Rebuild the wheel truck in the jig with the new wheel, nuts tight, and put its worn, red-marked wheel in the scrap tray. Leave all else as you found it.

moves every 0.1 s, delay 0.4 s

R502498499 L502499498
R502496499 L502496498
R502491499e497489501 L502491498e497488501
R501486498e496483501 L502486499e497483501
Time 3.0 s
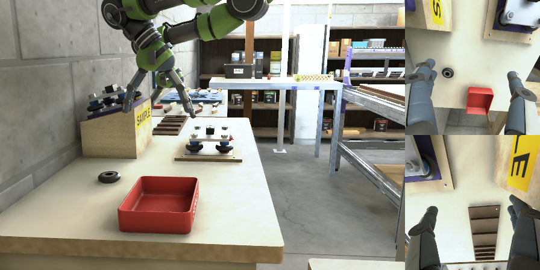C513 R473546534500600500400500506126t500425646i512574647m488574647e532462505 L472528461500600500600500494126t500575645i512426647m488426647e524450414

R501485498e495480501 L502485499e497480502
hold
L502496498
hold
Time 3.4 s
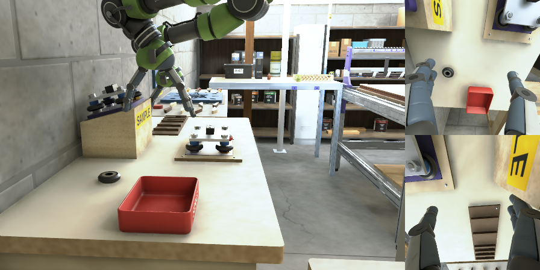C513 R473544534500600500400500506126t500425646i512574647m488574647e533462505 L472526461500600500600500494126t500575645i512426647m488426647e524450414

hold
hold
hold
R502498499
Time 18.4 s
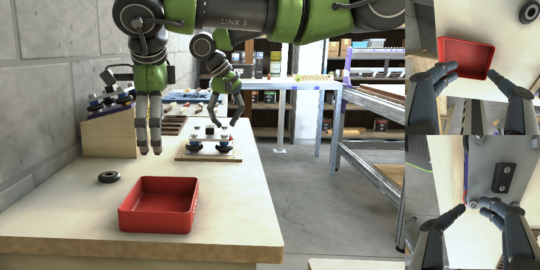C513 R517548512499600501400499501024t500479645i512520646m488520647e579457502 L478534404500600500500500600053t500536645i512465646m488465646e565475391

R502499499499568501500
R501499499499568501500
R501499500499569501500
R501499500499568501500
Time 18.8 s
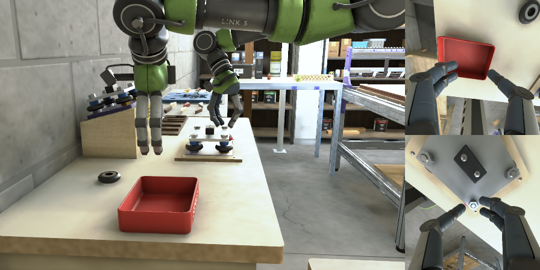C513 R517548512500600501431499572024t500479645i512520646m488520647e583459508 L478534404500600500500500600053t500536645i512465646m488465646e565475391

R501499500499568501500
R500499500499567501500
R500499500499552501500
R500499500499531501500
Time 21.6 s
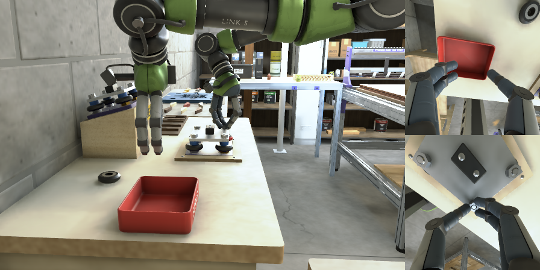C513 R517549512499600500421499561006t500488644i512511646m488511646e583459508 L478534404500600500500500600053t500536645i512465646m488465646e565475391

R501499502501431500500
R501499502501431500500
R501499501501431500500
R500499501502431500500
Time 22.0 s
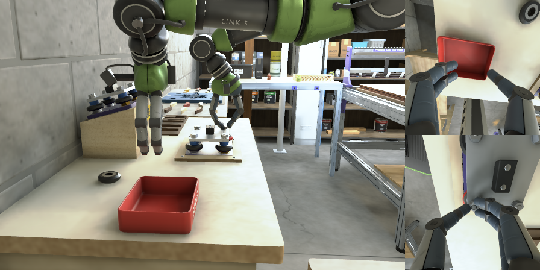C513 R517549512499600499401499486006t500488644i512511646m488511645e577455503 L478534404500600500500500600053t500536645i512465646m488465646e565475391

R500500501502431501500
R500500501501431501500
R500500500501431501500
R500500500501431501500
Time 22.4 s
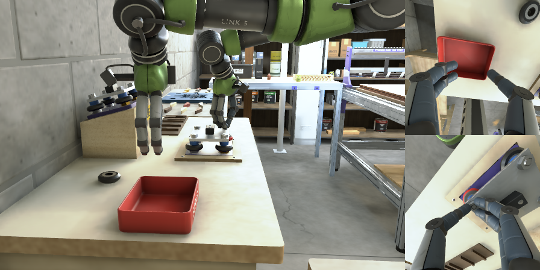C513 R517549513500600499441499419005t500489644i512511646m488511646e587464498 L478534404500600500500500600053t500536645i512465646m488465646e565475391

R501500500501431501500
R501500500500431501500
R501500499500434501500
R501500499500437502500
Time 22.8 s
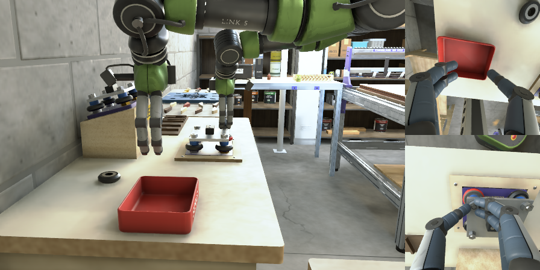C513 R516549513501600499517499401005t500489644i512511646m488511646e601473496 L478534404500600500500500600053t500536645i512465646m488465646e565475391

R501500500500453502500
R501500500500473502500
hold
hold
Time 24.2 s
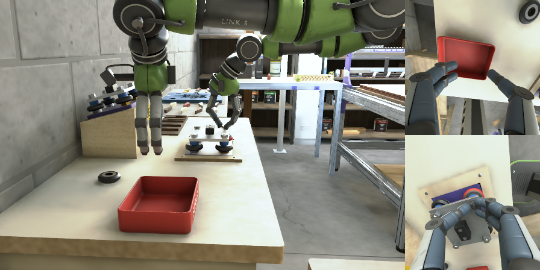C513 R516549512500600501596500472008t500487644i512512646m488512646e618479499 L478534404500600500500500600053t500536645i512465646m488465646e565475391

R501496501500564501500t500498500i500502500m500502500
R500497501501567501500m500502500
R501498501501568501500t500498501i500502500
R501499501501569501500
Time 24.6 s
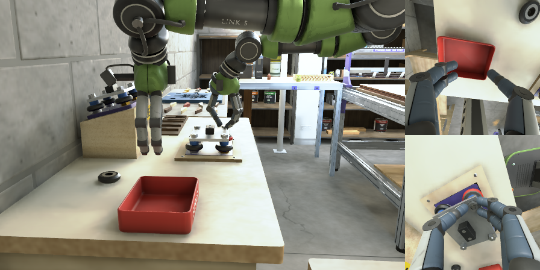C513 R516548513501600500586499450015t500483644i512516646m488516646e617479498 L478534404500600500500500600053t500536645i512465646m488465646e565475391

R502499501500569500500
R502499501500569500500t500499500
R503498501500568500500
R503498500500568500500
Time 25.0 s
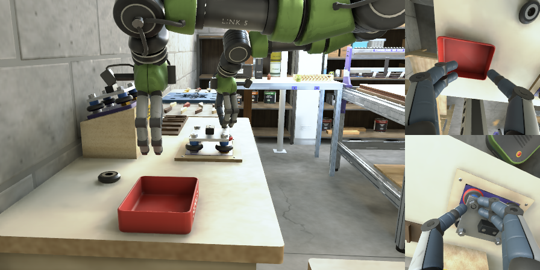C513 R516548513500600500528500404019t500482645i512518646m488518646e607475496 L478534404500600500500500600053t500536645i512465646m488465646e565475391

R503498500500568499500
R503498500500568499500
R503498500500568500500
R503498500500568500500
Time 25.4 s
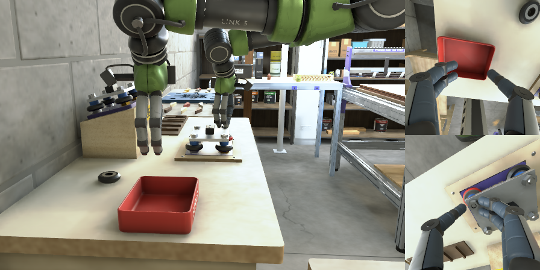C513 R517548513499600500450500413021t500480645i512519646m488518646e592467497 L478534404500600500500500600053t500536645i512465646m488465646e565475391

R502499499499568500500
R502499499499568500500
R502499499499569500500
R502498499499569500500
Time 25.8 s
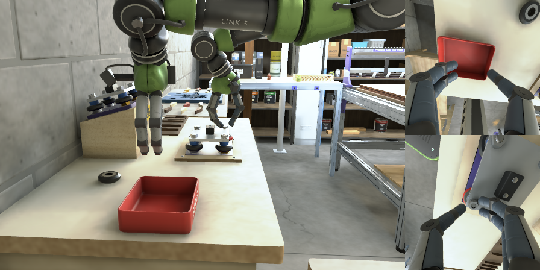C513 R517548512500600501403500475022t500480645i512519646m488518646e580457501 L478534404500600500500500600053t500536645i512465646m488465646e565475391

R501498499499569501500
R501499500499568501500
R501499499499568501500
R501499500499568500500
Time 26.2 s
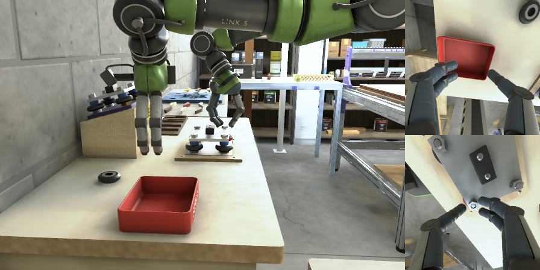C513 R517548512500600501414499552022t500480645i512519646m488518646e581457507 L478534404500600500500500600053t500536645i512465646m488465646e565475391

R501499500499568500500
R501499500500568501500
R501499500500566501500
R500499499500548501500
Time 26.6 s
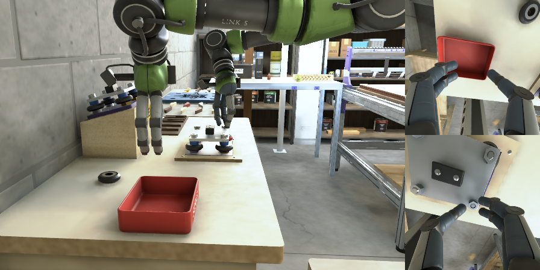C513 R516548512500600501478499598022t500480645i512519646m488518646e594467509 L478534404500600500500500600053t500536645i512465646m488465646e565475391

R500499500499527501500
hold
hold
hold
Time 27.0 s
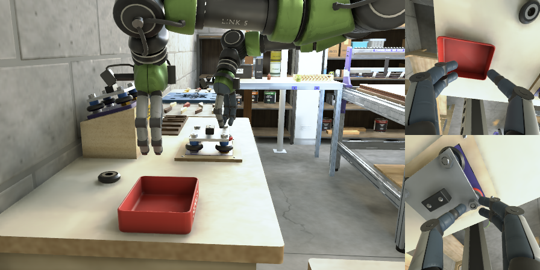C513 R516548512501600501554499584022t500480645i512519646m488518646e608475505 L478534404500600500500500600053t500536645i512465646m488465646e565475391

hold
R502502500501499500500t500504500i500496500m500496500
R502505500
Rt500504500i500496500
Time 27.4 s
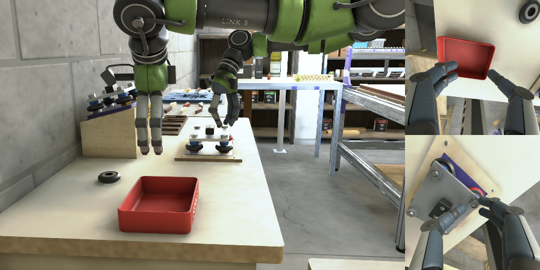C513 R516547512500600500572500569022t500480645i512519646m488518646e612477504 L478534404500600500500500600053t500536645i512465646m488465646e565475391

R501503500500499500500t500504500i500496500m500496500
R501500500500498500500t500504500i500496500m500496500
R501499500500493500500t500504500i500496500
R501499500500475500500t500503499i500498499m500498499
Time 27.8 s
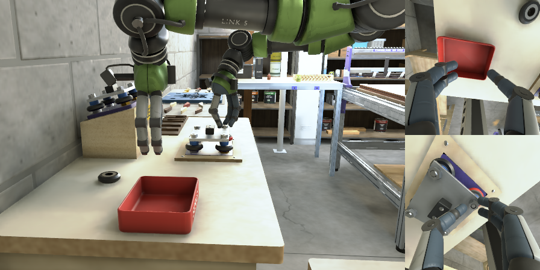C513 R516548512500600500572500569017t500482645i512517646m488516646e612477504 L478534404500600500500500600053t500536645i512465646m488465646e565475391

R502500500500455500500t500507497i500495498m500496498
R502500500500440500500t500510495i500493497m500493497
R502499500499433500500t500511495i500492497m500492497
R503499500499432499500t500512494i500492496m500491496
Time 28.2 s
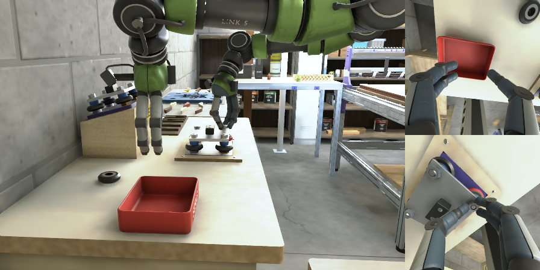C513 R516549512500600501570499571010t500486646i512513647m488513647e611477504 L478534404500600500500500600053t500536645i512465646m488465646e565475391

R503498501499431499500t500512494i500491496
R503498501500432499500t500513494i500490496m500489496
R503498501500431499500i500491497m500490497
R503498501500432499500
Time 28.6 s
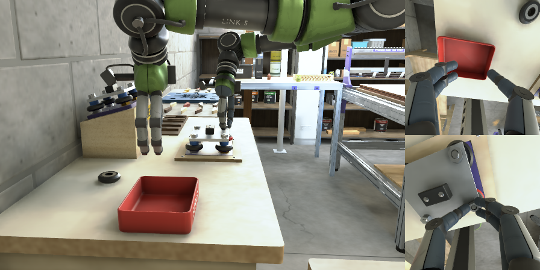C513 R516549512500600501518499598007t500488644i512512646m488512646e601472507 L478534404500600500500500600053t500536645i512465646m488465646e565475391

R503498502500431499500
R502498502500431499500
R502498502501431499500
R502498502501431499500
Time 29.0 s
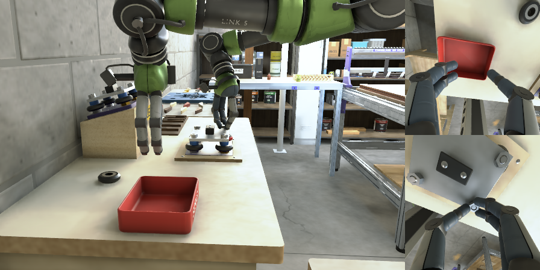C513 R517549512499600501442499581006t500488644i512511645m488511645e586462509 L478534404500600500500500600053t500536645i512465646m488465646e565475391

R502498502501431500500
R501498502501431500500
R501499502501431500500
R501499502502431500500
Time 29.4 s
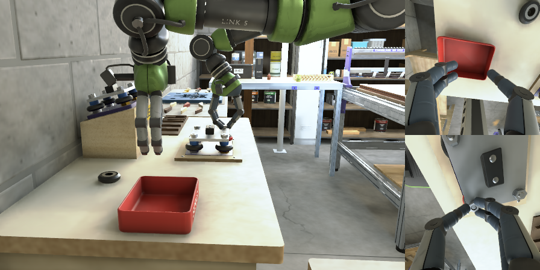C513 R517549512499600499401499515006t500488644i512511645m488511646e577454505 L478534404500600500500500600053t500536645i512465646m488465646e565475391

R500499502502431500500
R500499501501431501500
R500499501501431501500
R500499501501431501500
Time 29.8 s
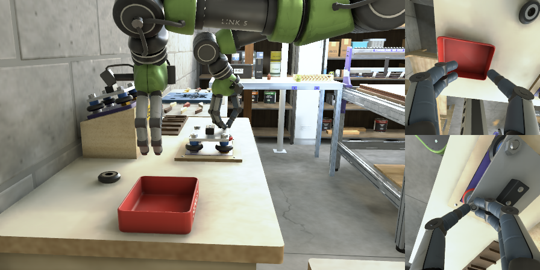C513 R517549513500600499420499440006t500488644i512511646m488511646e584461499 L478534404500600500500500600053t500536645i512465646m488465646e565475391

R500499500501431501500
R500499500501431501500
R500499500501432501500
R501499500500434501500
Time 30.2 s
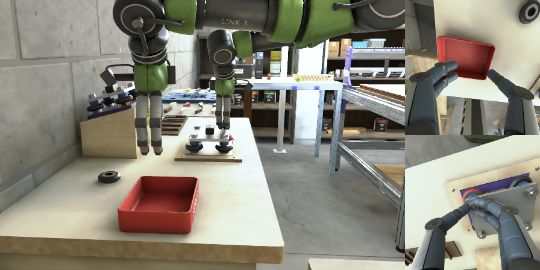C513 R516549513500600499488499401006t500488644i512511646m488511646e598471496 L478534404500600500500500600053t500536645i512465646m488465646e565475391

R501499500500438502500
R501499500500453502500
R501499500500473502500
R501499501
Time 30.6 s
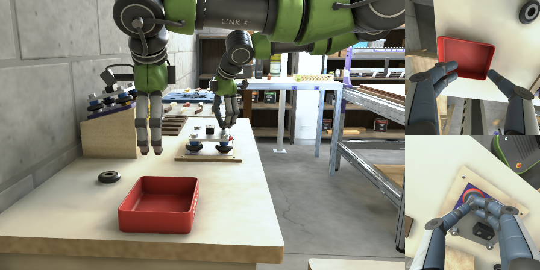C513 R516549513502600500563499422006t500488644i512511646m488511646e612477497 L478534404500600500500500600053t500536645i512465646m488465646e565475391

hold
hold
hold
Rt500508497i500494498m500493497
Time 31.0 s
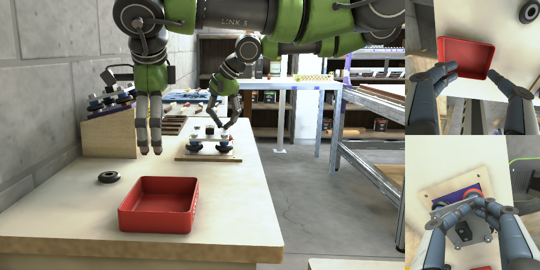C513 R516549512501600501595500470006t500488644i512511646m488511646e618479499 L478534404500600500500500600053t500536645i512465646m488465646e565475391

R502499501500501501500t500502499i500498499m500498499
R502499501500503501500t500499500i500501500m500501500
R502498501500507501500t500498500i500502500m500502500
R502496501500522500500t500497500i500504500m500503500
R502495501499540500500t500497500m500503500
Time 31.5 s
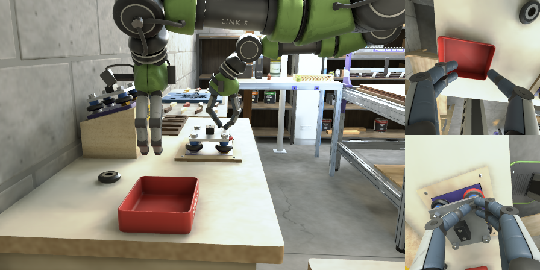C513 R516549512500600501596500473006t500488644i512511646m488512646e618479499 L478534404500600500500500600053t500536645i512465646m488465646e565475391

R501495501499555500500t500497500i500503500m500503500
R501497501500563501500t500499500
R501497502501567501500t500499500i500502500m500503500
R501498501501568501500t500498500i500502500
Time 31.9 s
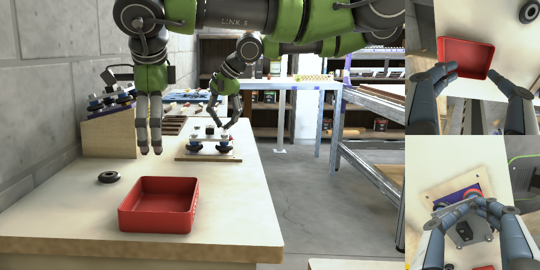C513 R516548513500600501591500459012t500485644i512514646m488514646e618479498 L478534404500600500500500600053t500536645i512465646m488465646e565475391

R501498501501569500500t500498501i500502501
R502499500500569500500t500498501
R503499501500569500500i500502501
R503499501500568500500i500501500
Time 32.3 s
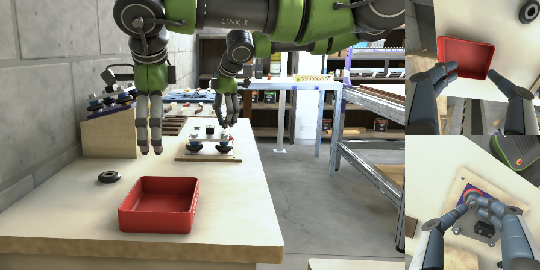C513 R517548513500600500541500409017t500483644i512517646m488517646e611477497 L478534404500600500500500600053t500536645i512465646m488465646e565475391

R503498500500568499500
R503498499500568499500
R503498499500568499500
R503498500500568500500
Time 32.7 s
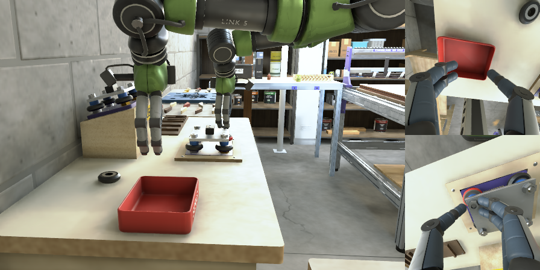C513 R517548513499600500463499407021t500480645i512519647m488518646e596470496 L478534404500600500500500600053t500536645i512465646m488465646e565475391

R502498500500568500500
R502498500500568500500
R502499500499569500500
R502499499499569500500
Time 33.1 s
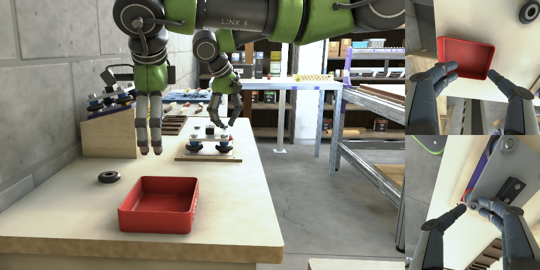C513 R517548512499600500408500461021t500480645i512519647m488518646e582460499 L478534404500600500500500600053t500536645i512465646m488465646e565475391

R502499499499568501500
R502498499499568501500
R502499500499568501500
R501499499499568500500
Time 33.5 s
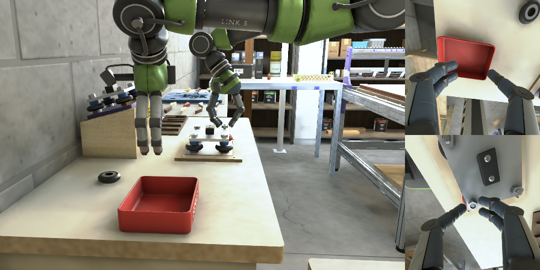C513 R517548512500600501408499539021t500480645i512519647m488518646e578456506 L478534404500600500500500600053t500536645i512465646m488465646e565475391

R501499500499568500500
R500499500499568500500
R501499500500569501500
R500499500500568501500
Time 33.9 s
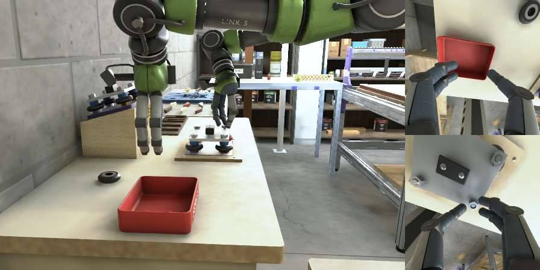C513 R517548512500600501464499593021t500480645i512519647m488518646e589464509 L478534404500600500500500600053t500536645i512465646m488465646e565475391

R501499499500552501500
R501499500499530502500
R501499500500512501500
R501500500500503501500
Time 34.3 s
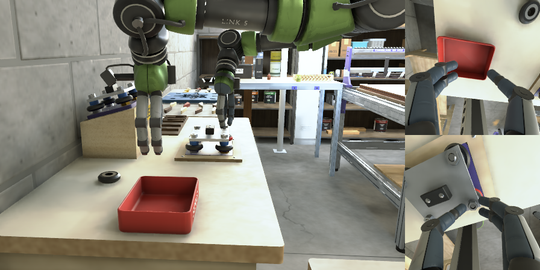C513 R516548512501600501542499591021t500480645i512519647m488518646e604473507 L478534404500600500500500600053t500536645i512465646m488465646e565475391

hold
hold
R501502500t500505500i500495500m500496500
R501504501500499500500
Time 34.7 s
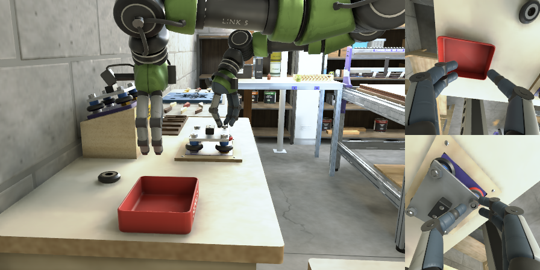C513 R516547512500600500572500569021t500480645i512519647m488518646e612477504 L478534404500600500500500600053t500536645i512465646m488465646e565475391

R501505501t500505500i500495500m500496500
R501503501500499500500t500505500i500495500m500496500
R501500500500498500500i500496500m500496500
R501499500500493500500t500502499i500498499m500499500
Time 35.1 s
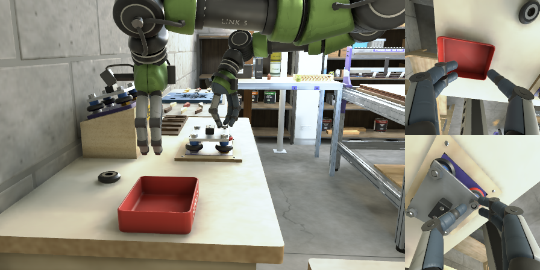C513 R516548512500600500572500569018t500482645i512517647m488517646e612477504 L478534404500600500500500600053t500536645i512465646m488465646e565475391

R502499500500475500500t500506497i500495498m500495498
R502500500500455500500t500511494i500492496m500492496
R502499500500440500500t500510496
R502499500500434500500t500511495i500492497m500492497
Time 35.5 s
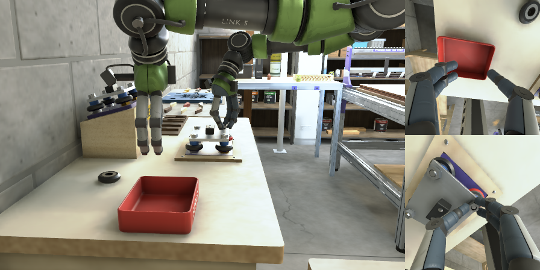C513 R516549512500600500571500571010t500486646i512513647m488514647e611477504 L478534404500600500500500600053t500536645i512465646m488465646e565475391

R503498500500432499500t500512495i500492497m500492497
R503498501500431499500t500514494i500491497m500491497
R503498501500431499500i500490497m500490497
R503498502500431499500t500514494
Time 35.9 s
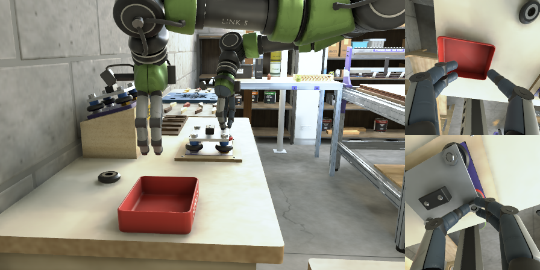C513 R516549512500600501528499596007t500488644i512511646m488512645e604474506 L478534404500600500500500600053t500536645i512465646m488465646e565475391

R503498502500432499500i500491496
R503499502500432499500
R502499502500431499500
R502498502501431499500
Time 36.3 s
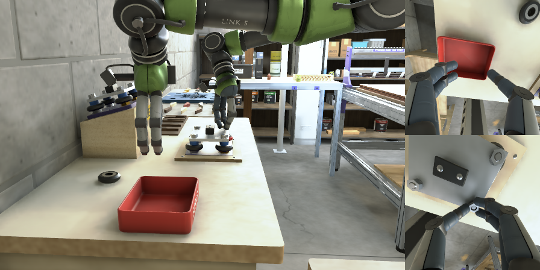C513 R517549512499600501450499587006t500488644i512510646m488512646e590465509 L478534404500600500500500600053t500536645i512465646m488465646e565475391

R502498502501431499500
R501498502501431499500
R501499502501431500500
R501499502501431500500
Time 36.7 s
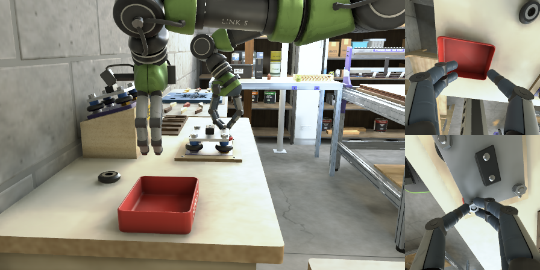C513 R517549512499600500403499525006t500488644i512510646m488511646e578455506 L478534404500600500500500600053t500536645i512465646m488465646e565475391

R501499502501431500500
R500499502501431500500
R500499502501431501500
R500499501501432501500
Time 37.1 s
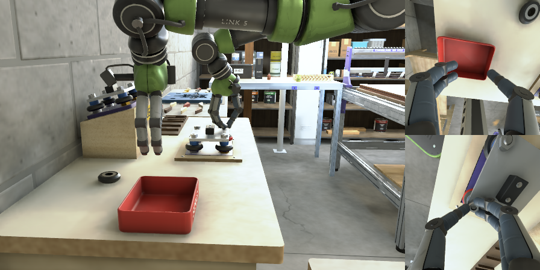C513 R517549513500600499415499448006t500488644i512510646m488511646e580458500 L478534404500600500500500600053t500536645i512465646m488465646e565475391

R500499501501432501500
R500499500501432500500
R500499500501431500500t500512495i500491497m500492497
R500499500501432501500t500511496i500492497m500493497
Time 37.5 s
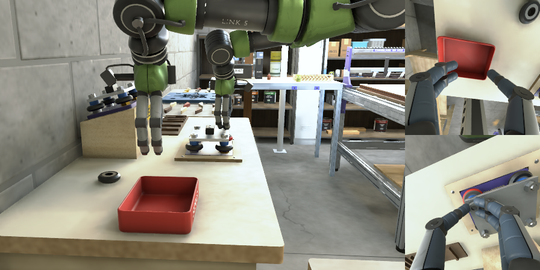C513 R516549513500600499478499402006t500488644i512511646m488511646e594469496 L478534404500600500500500600053t500536645i512465646m488465646e565475391

R500499500500435501500t500512495i500491497m500492496
R501499500500438501500t500514494i500490496m500490496
R500499500500453501500
R501499500500473502500
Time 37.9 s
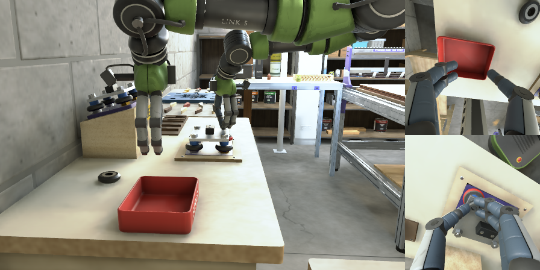C513 R516549513501600500555499417006t500488644i512511646m488511646e609476496 L478534404500600500500500600053t500536645i512465646m488465646e565475391

R501499501
Rt500511495i500491496m500491496
Rt500510496i500492497m500492497
Rt500511495i500491496m500491496
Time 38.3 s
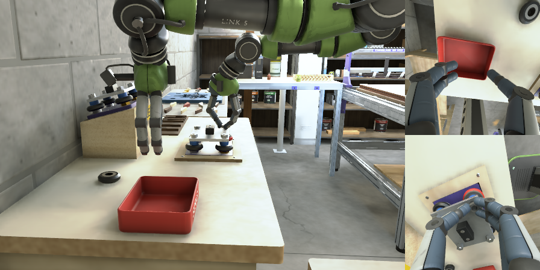C513 R516549513501600501595500468006t500489644i512511646m488512646e617479498 L478534404500600500500500600053t500536645i512465646m488465646e565475391

Rt500508497i500494498m500494498
Rt500502499i500498499m500498499
R502500500500501499500t500499500i500501500m500501500
R502499500500503499500t500497500i500502500m500502500
R502498501500509499500t500497500i500503500m500503500
